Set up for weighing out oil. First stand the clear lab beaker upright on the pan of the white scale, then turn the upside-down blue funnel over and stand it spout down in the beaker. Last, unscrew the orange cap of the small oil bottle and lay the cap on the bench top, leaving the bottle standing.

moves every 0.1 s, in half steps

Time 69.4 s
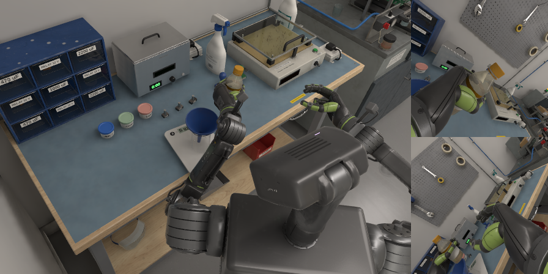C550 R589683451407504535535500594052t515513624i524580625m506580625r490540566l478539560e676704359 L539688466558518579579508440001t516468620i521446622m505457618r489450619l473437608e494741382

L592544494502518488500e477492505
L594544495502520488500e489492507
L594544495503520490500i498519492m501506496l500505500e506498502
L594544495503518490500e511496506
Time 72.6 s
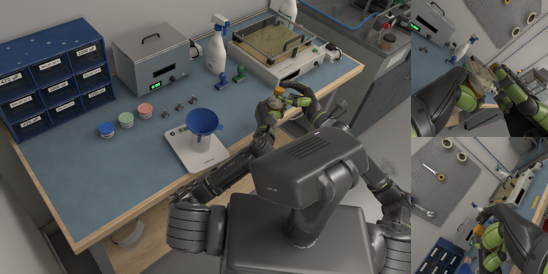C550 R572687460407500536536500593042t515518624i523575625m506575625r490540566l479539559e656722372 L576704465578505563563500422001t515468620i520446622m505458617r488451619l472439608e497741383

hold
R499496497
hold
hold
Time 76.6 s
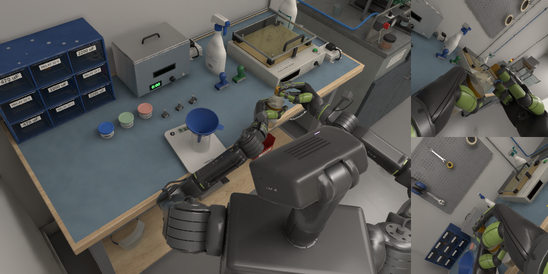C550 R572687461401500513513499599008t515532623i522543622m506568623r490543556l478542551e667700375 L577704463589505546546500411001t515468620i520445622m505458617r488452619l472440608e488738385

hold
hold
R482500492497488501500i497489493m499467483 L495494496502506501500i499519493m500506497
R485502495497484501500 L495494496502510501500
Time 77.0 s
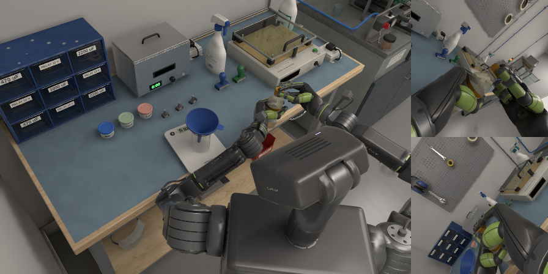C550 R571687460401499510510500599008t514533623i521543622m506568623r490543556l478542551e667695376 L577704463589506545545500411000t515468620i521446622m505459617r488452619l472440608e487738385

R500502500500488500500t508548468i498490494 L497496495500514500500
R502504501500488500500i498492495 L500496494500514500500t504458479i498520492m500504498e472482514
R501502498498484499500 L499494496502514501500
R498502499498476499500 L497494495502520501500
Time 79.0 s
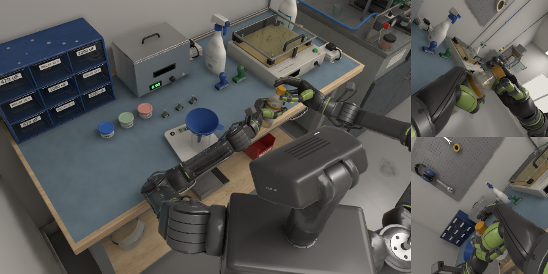C550 R572687461401500488488500599052t514517624i523585624m507582625r490541564l478540557e662665383 L578704461596505526526500403000t515467620i520444622m505459617r489452619l470444608e476731389

Ri500496500m500493500r500500502l500500502
Ri500492501l501499502
Li499522491m500503498r499500500l504505499
Rr500500501
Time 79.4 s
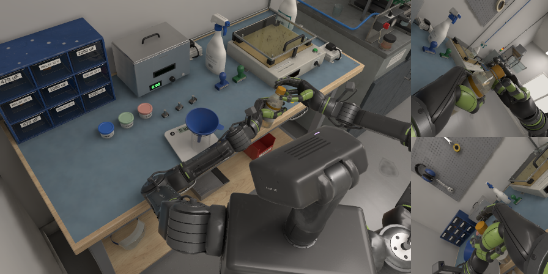C550 R572687461401500488488500599047t515516624i523578625m506578625r490541565l479539559e662665383 L577704461596505526526500403000t515467620i520445622m505459617r489454619l470444608e477731389

hold
R499498497501500498500 Li498523490r500497501l504505499
R499498497499504496500
R499496496499510491500 L501496498502496501500
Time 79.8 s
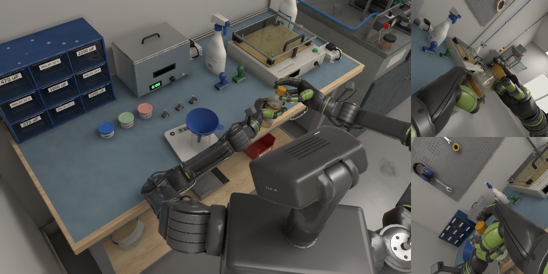C550 R572688461400502490490501600046t515516624i523578625m506578625r490541566l479539559e662665382 L577704461596505527527500404001t516467621i521444623m505460617r488452620l471445608e477731389

R500494494498516487500 L501496498502490501500t501458478i498524489m500502499r500503499l503504499
R500496494498522480500 L499496497502484501500
R498498493497524478500 L498496499502478501500
R497498491495524475500 L499494502502472501500i498522491r500497501l505505498e549528486
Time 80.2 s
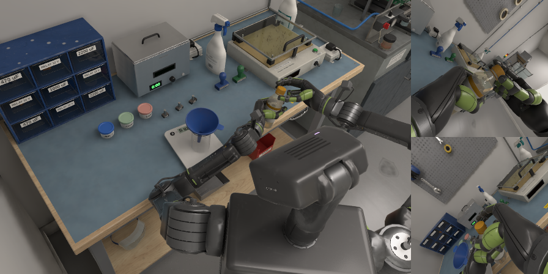C550 R572688461401514504504503600046t515516624i523578625m506578625r490541566l479539559e667666378 L577704462593505537537501407000t515467620i521445622m505459617r488454619l470445608e482736386

R497498491495526475500e518576491 L499494502502468501500r499495502
R501498492495528475500e507564498 L499494504502466501500r500497501l505504499
R501494496497528476500e496530507 L499494502500470500500i498524489r501502499l502502499
R499494496497526476500 L497494501502474501500
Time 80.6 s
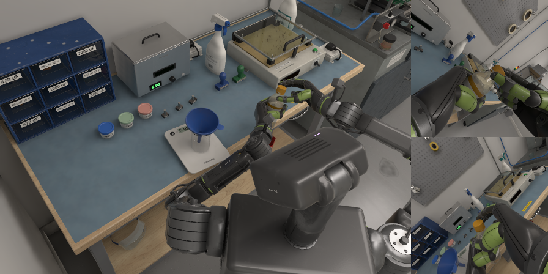C550 R572688460409534524527503596047t515516624i523578625m506578625r490541566l479539559e669678377 L576703464580505560560502420000t515467620i521445623m505459617r488452619l472444607e494741384

R496496494497524478500i501499500 L496494501502482501500r501504498
R496498494498520480500 L498498499500488500500i499522490r500502499
R495496496498514487500i501498500 L498498499
R497496497499508491500i500498500
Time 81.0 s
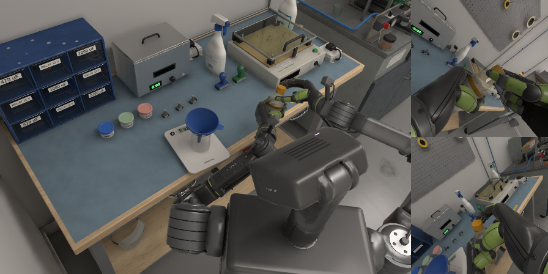C550 R572688460418545535539501592047t515516624i524578626m506578625r490541566l479539559e666676380 L576703464575505566566502425000t515467620i520445622m505459617r489454618l471444607e499742382

R499498497499504496500
hold
Ri499498500
hold
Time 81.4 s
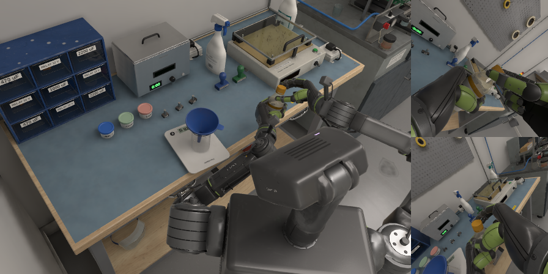C550 R573688460419546536540501591046t515516624i524578626m506578625r490541566l479539559e666675380 L576703464575505566566502425000t515467620i520445622m505459617r489454618l471444607e499742382

L498496499501500498500
L500496500503500497500
R498496499i500498499 L501496503506500494500r500502499l503503499
R499494502 L504496506512500489500
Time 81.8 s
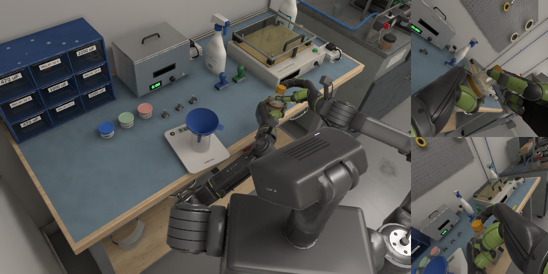C550 R573688460419546536540501591046t515516624i524577626m506578625r490541566l479539559e666675380 L576703465575501566566503425000t515467620i520445622m505459617r489454618l471444607e500743382

R499492504 L508494509518500485500
R499492504 L510494509518502483500t503459479r500499500l503502500
R501492504 L510494509518502483500
R499492504i500501501 L506494506515500486500i499521492r501500500
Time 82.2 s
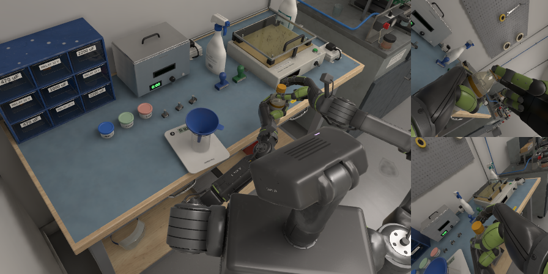C550 R573687462419546536540501591045t515516624i524576625m506578625r490541566l479539559e665675381 L578701468574482564566505425000t515467620i520445622m505459617r489454618l472443607e504745378

R497494501 L503496503509500492500m500502499r500502499
L500496500
L498498499501500498500
hold
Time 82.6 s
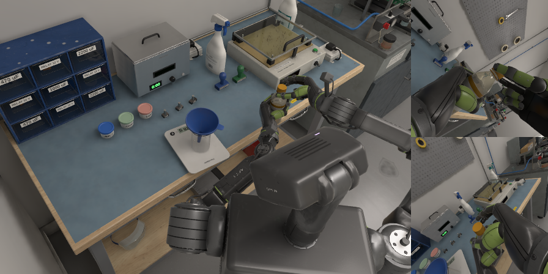C550 R573686462419546536540501591046t515516624i524577626m506578625r490541566l479539559e665674381 L579701468574478564566506425001t515468620i522444623m505459617r488455617l473443608e506745377

hold
hold
hold
L497496495
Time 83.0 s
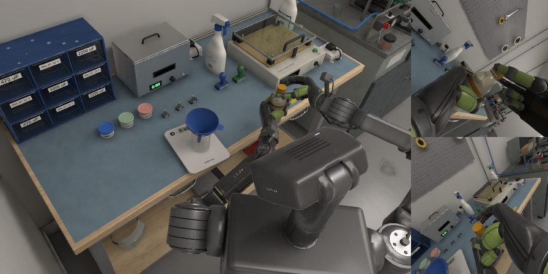C550 R573686462419546536540501591046t515516624i524577626m506578625r490541566l479539559e665674381 L579701468574478564566506425001t515468620i522444623m505459617r488455617l473443608e506745377

hold
hold
hold
R501496498t500505500i500495500m500495500
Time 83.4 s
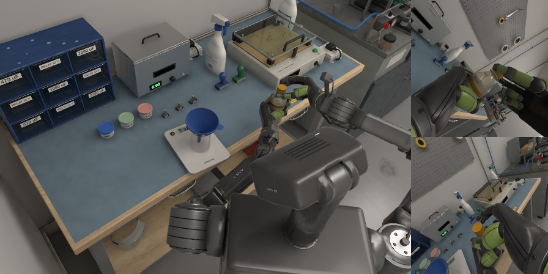C550 R573686462419546536540501591046t515516624i524577626m506577625r490541566l479539559e665674381 L579701468574478564566506425001t515468620i522444623m505459617r488455617l473443608e506746377

Ri500494500 Lm500501500l501503499
R500496500t500505500i500494500m500495500
Rt500504500i500494500m500495500
Rt500504500i500494500m500495500
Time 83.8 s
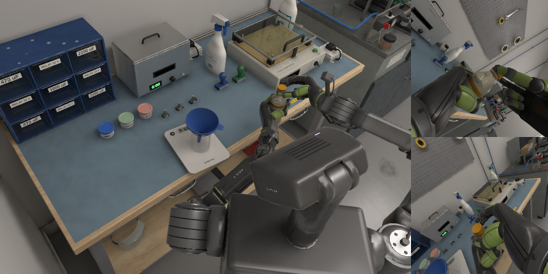C550 R573686462419546536540501591034t515522624i524570626m506572625r490541566l479539559e665674381 L579701468574478564566506425001t515467620i522444623m505459618r488455617l472443607e506746377

Rt500504500i500494500m500495500
Rt500505500i500493500m500495500
Rt500505500i500498499m500495500
Rt500501500i500497499m500499500
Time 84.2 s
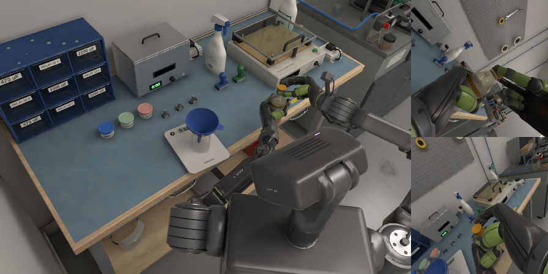C550 R573686462419546536540501591026t515525625i524565626m506566626r490541566l479539559e665674381 L579701468574478564566506425001t515467620i522444623m505459618r488455617l472443607e506746377

Rt500507498i499495498m500498499r500500499l500500499
Rt501512497i499492498m500496498r500500497l500500497
Rt501515496i499491498m500494497l501500497
Rr500500497 Lt504458479i497523490m500502499r501502499
Ri499491498m499493498r500500497l501501497
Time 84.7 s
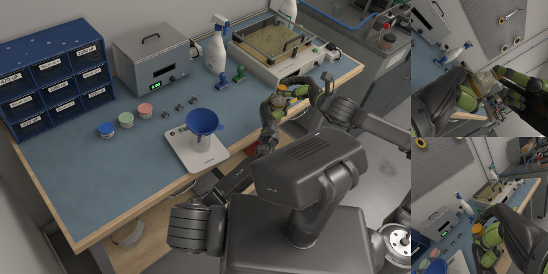C550 R573686462419546536540501591024t515526624i524564626m507566625r490541563l479539557e665674381 L579701468574478564566506425001t515467621i522444623m505459618r488455617l472443607e506746377

Rt501514496
Rt501512497i498492498m500494499r500500497
Rt501514497i498491498m500494498r500500497l500500498
Rt503527491i497484495m500487495r500501498l500501498
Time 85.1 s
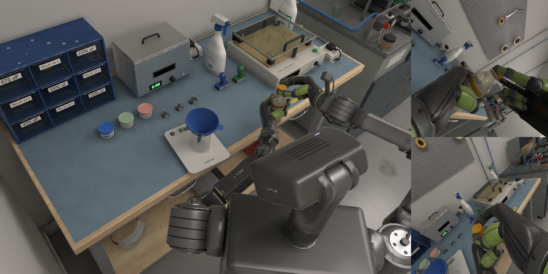C550 R573686462419546536540501591024t515526624i524564626m506566625r490541560l479540554e665674381 L579701468574478564566506425001t515468621i522444623m505459618r489456617l472443607e506746377

Rt505540482i497477491m499481491r500501498
Rt505541480i496477490m499480490l500501499
R499498497500498500500t506545476i496475489m498477489r499501498l500501499 L498498499500502500500
R499498497500488500500t507549471i495472487m498475487 L499498497500508500500e485492508
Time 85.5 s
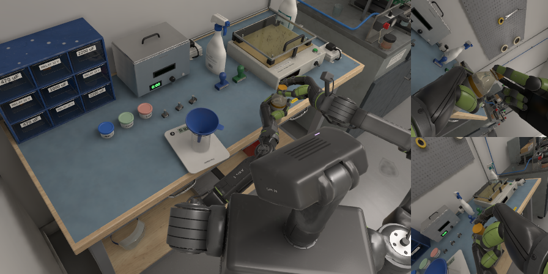C550 R573686462418546535540501592021t516529624i524563626m505565625r490542558l479541552e665674381 L579701468574478564566506425001t515468621i522444623m505459618r489456617l472443607e506746377

R500498500500476500500t508552467i494470485m499473485l500501499 L497498497498512499500e475492511
R503498503500470500500i493484491m504468481r500501499 L497494495501516498500i498520492r500502498
R505500504498468499500t509550467i495481491m501463479 L496494494501516498500i498523489m500502498
R504498501498468499500t509550466m499465480 L494492494501518498500
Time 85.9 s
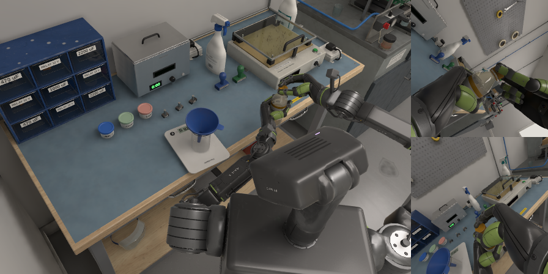C550 R573686463413546518521501598012t514532623i522552622m505566625r490543556l478542551e666671379 L580701467580479557559506419001t515468621i520444623m505459618r489457616l472443607e501745379

R504500501500472500500 L491492495501516498500i499524489r500500501
R504500501501482498500t510552465 L492494498501512498500i500522491r500499501
Rt510552464i498484492
L492492498m500502499r500501499
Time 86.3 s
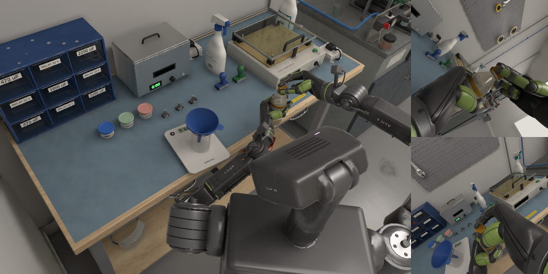C550 R573686463411546507508500600012t514531624i522551622m506565625r490543556l478542551e666670380 L580701466583479551553506416001t515468621i520444623m505459617r489456617l472443607e498744380

R504500495498498499500
Li500524489
hold
R503504497496496499500t510553464i499485493
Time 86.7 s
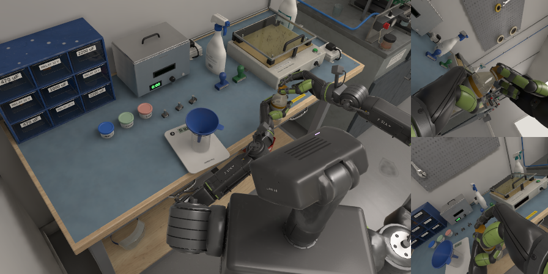C550 R573685463411545507508499600012t514531624i521552622m505565625r490543556l478542551e666670379 L580701466583479551553506416001t514468621i520445622m505459617r489457616l472444607e498744380

R504504499497488497500 L492494498501510498500
R506506500499478497500 L493494496501514498500t505458478i499522490
R506510502499472497500 L489492496501516496500
R508512501497472497500t506543468i500479489m498474485 L485490499501516496500
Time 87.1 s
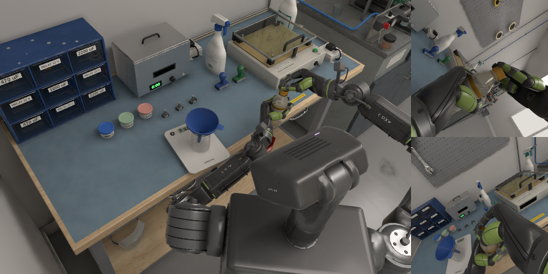C550 R572685463411546495494499600000t520544620i517552622m506556623r490543556l478542551e664676382 L581702465587479545547506412001t514469621i521446622m505459617r489457616l472443607e495743380

R509510497496482499500t504540470i501475487 Li499519492
R506506494498492499500t503532475i499472485m498478487
Rt502531475i495467482m498478486
Rm497477486
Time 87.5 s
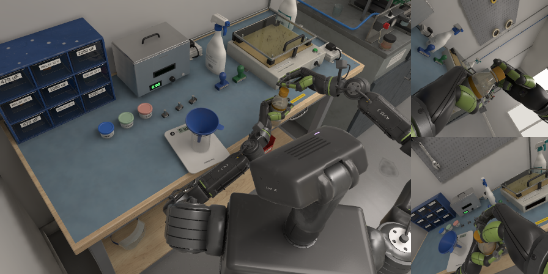C550 R573686463412545488486500599000t522555616i524558626m507553623r490543556l478542551e662680384 L581701464589479541544509410001t513469621i519446622m505460617r489457616l472443607e493743381

Rt502530476i492465482m497477485
Rt502530475
Rt502530476i491462481m497477484 Lt507456478i500519492l501503500
R499498497500500500500t502530475i490462480m497477484 L499498497500500500500
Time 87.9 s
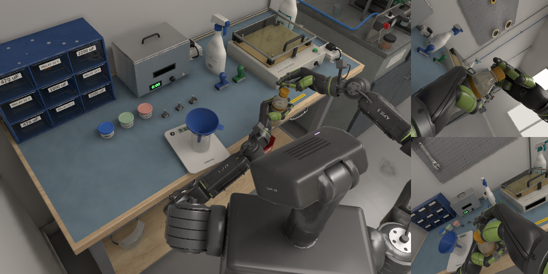C550 R573686463412545488486500599000t521557616i525560627m507551623r490543556l478542551e662680384 L581701464589478541544509410001t513469621i519447622m505460617r489457616l472443607e494743380

Ri489461480m497477484
Rt503530473m498481486
Ri489462481m498485489 L490496505
Rt505527474i489466482
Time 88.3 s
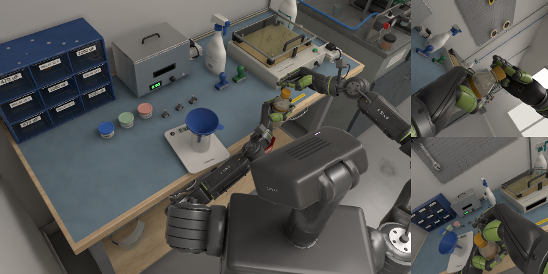C550 R572685464411545488486499599000t517559615i525552626m505543619r490543556l478542551e662680384 L582701463589479541544511411001t514469621i521446622m505460617r489457616l472442608e495743380

R502498494t504524479i491473486m498488491r500501498l500500498
R501496496t502518485i492477488m498491493
R501492498t500512490i494480490m499494495r500501498 Lt507456478r500500501l501505499
R500484500499502496500t498506496i495484492m499498498r500501498l500501498
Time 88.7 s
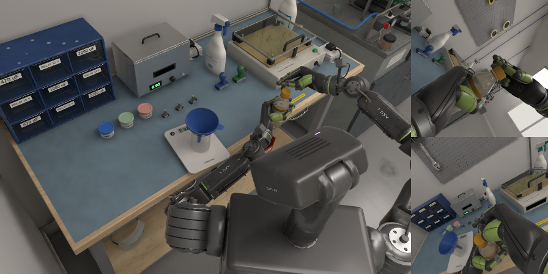C550 R572685464411545488486500599000t518558615i525553626m505542619r490544554l478542549e661680384 L582701463589479541544511411001t514469621i521446622m505460617r489457616l472442608e494743380

R499474502499504489500t497499500i498487495m499502500
R500466500497508484500t497491503i499493498m499506503r499501498
R497462497497510478500t498486506i501503502m501505502
R496468494495512471500t497477508i503511504m501513504r500499501l500500502
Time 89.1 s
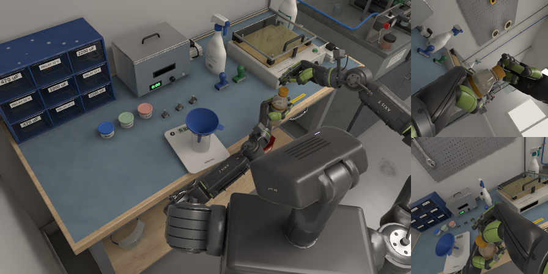C550 R573680465416554491491503600000t515557615i526547624m504546620r490544553l478543548e660670385 L581701464589479541544510411001t516468621i521445623m505460617r489456617l472444608e494743380

R494476492494516467500t496462509i503525504m500526505r500498506l501497506
R495484490494516467500t496455509i502534502m499530504r500497513l502496511
R497488489496516467500i500526499m501525501
R497492489495516465500t500485501i499514498r500499507
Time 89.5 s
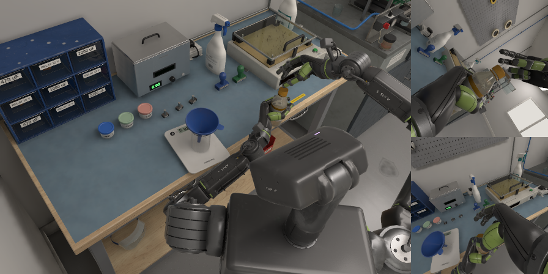C550 R573677464431572498504507600045t512516624i528578627m504575625r490540564l479539557e656656385 L581701464589478541544509410001t516468621i521445623m505460617r489456617l472444608e494743380

R496494488495516465500t501496500i497504499l500500502
R495496490494516467500t502500500i497500499m501501500 Lt504458479i498520492r500501499l501504499
R497496491494516467500t502501500e455448502
R497494491494516467500
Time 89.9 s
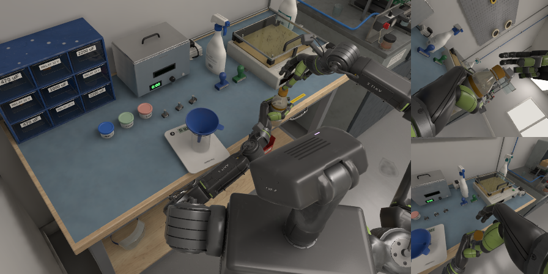C550 R573677462451587501518509598053t513512624i525581626m506580625r490540566l479539559e648645385 L581701464589478541544509410001t516468621i521444623m505460617r489457616l472444607e494743380

R497494489497516465500t501501500
R496496488495516465500 Li498521491m500501500r500501499l502503499
R495496490494516467500t501501500i499499500
R497496491494516467500t501502500m501499501
